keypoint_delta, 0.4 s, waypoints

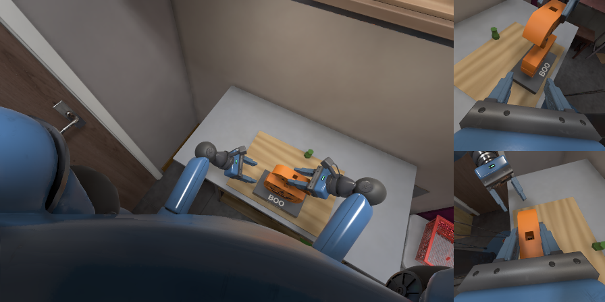R 247 666 236, -62 66 42, 56 0 83, 42. L 104 730 278, 79 61 -10, -12 0 -99, 64. Base. Camera 899, 0 89 46, 100 0 0

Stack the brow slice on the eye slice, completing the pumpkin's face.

R494501500504501500489501486 L501500500498500499500500499 B500500500
